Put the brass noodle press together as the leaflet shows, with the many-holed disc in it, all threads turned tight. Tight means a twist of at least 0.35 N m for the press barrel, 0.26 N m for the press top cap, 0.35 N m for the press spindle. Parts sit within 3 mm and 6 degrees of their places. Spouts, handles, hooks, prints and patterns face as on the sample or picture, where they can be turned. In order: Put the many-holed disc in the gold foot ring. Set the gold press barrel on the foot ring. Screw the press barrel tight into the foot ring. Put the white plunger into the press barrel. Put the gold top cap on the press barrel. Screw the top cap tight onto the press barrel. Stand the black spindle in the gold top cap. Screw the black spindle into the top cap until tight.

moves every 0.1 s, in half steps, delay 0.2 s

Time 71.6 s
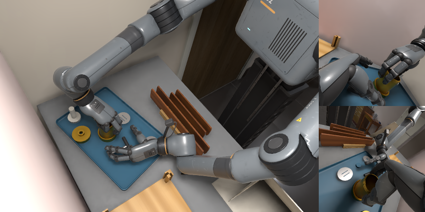C555 R476686356500600500589500454067t517505624i527588625m506588624r487540567e518615416 L490691345428538558563500578096t517513622i529394623m506393625r487460567e582610299

R500498500500502500500t500512500i499490500m500489500
Rt500512500i499489500m500488500
Rt500499500i499489500m500494500
R500498500500502500500t500499500i500499500m500500501
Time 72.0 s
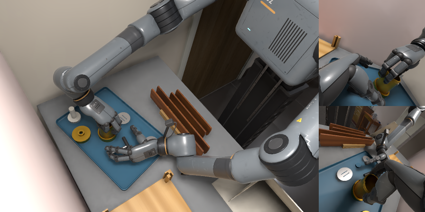C555 R475686356500600501588500453053t517511624i527581625m506580624r487540567e518615417 L490691344428538558563500578096t517513622i529394623m506393625r487460567e582610299

R500502500t501510499i500496499m500496499r500500499
R498506500500518500500t502522497i500493499m500492498r500500497
R498510500500548500500t502528495i499488498m500488497
R500512502500576500500m500489497r500500497
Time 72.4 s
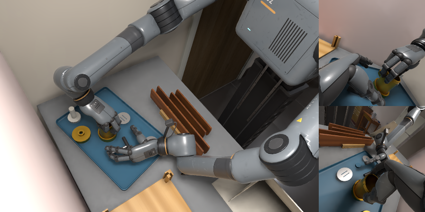C555 R476686356500600501587500451050t517512624i526579625m506578625r487540566e518616417 L490691344428538558563500578096t517513622i529394623m506393625r487460567e582610299

R500512502498594502500t502528495i499485498m500486497r500500497
R500510502500600500500r500500497
R500510502500602500500r500500497
R500512502500604500500
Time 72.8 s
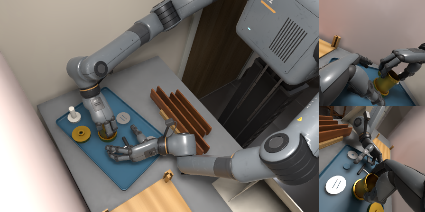C555 R475686356500600501537501407048t516514623i526578625m506577624r487540561e523632441 L490691345428538558563500578096t517513622i529394623m506393625r487460567e582610299

R500512504500604500500m500487497r500501497
R500510504500602500500
R500510502500602502500
R498512502500604502500r500501499
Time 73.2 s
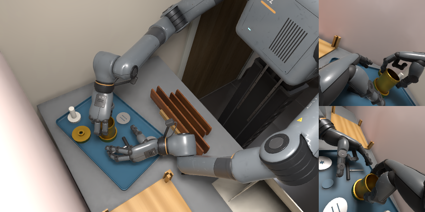C555 R475686356501600500462501408048t516514623i526578625m506577624r487541558e535643450 L490691345428538558563500578096t517513622i529394623m506393625r487460567e582610299

R498510502502604500500
R498510502502600500500
R498510502502586502500
R498510502502564502500
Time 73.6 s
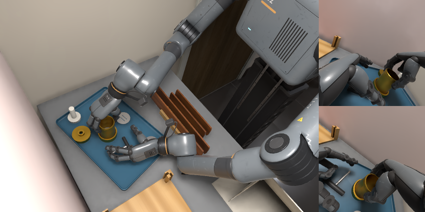C555 R475687357501600500412501452048t516513624i526578625m506577624r487542557e545650444 L490691345428538558563500578096t517513622i529394623m506393625r487460567e582610299

R498510502502536500500
R498510502500514500500
hold
hold
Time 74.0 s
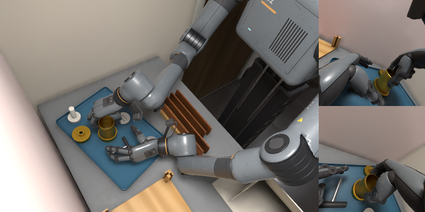C555 R475687357500600499401500489048t516513624i526578625m506577624r487542557e551651433 L490691345428538558563500578096t517513622i529394623m506393625r487460567e582610299

R498498502502500500500e490498506 Lt500497501i500502501m500503500
R498486502502494500500e479496515 Lt500495501i500504501m500505500
R496476502502468500500e471492537 L492502504500502500500t500495501i500504501m500505500
R498466500500436500500e474492547 L488502510500506500500t500496501i499506500m500505500
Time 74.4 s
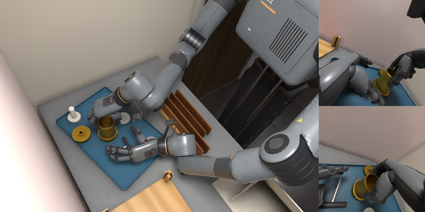C555 R475686357501600500401501488048t516513624i526578625m506577625r487542557e549651435 L490692344428538558563500578096t517510623i529396624m506396625r487460567e582610299

R502462498500414500500 L481504513500512500500t500497501i500501500m500501500
R504460498500402500500 L475508517500514500500t500487502i500505501m500505500r500500499
R502464498498398498500 L471510517500516500500t500498500i500501500m500502500r500500499
R500476498498398498500t504528494m500486496r500501499 L469510517500516500500t500493501i500505501m500504500e491516520
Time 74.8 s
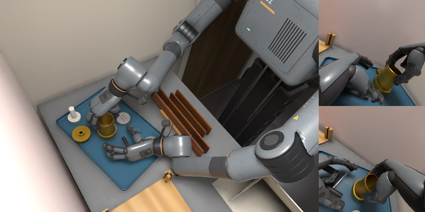C555 R475681357500600502418501442048t516513624i526578625m506577625r487542557e545649443 L486692347432538563567500574089t517506624i528400625m506400625r487460567e580611301

R500484498498396498500 L469508517500514500500t500505499i500499500m500501500r500500501
R500488498498396498500 L475508519498512500500m500499500
R500490496498398498500 L477504517498508500500t500504499m500499500
R500490496498402498500 L481502515500504500500
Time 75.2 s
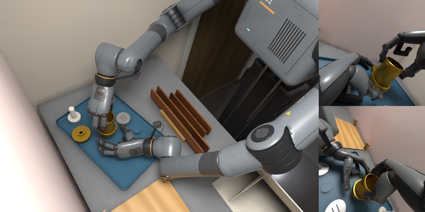C555 R475678357500600502492502400048t517514624i526578625m506577625r486543556e528637450 L479695352440538570576500565083t517503624i528403625m506403625r487460567e576614308

R502490496498426498500 L487500514
R502490496498454498500 L494500510
R504492498500478498500
R502492500
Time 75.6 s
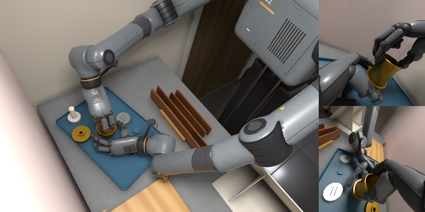C555 R475677356500600501546501411048t517514624i526578625m506577625r486543556e520628442 L476695354441538572577500564085t517504624i528402625m506402625r487460567e575615311

hold
hold
hold
hold
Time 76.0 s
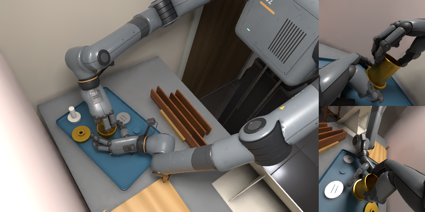C555 R475677356500600501548501413048t517514624i526578625m506577625r486543556e519627441 L476695354441538571577500564085t517504624i528402625m506402625r487460567e575615311

hold
L504498500500502500500
hold
hold
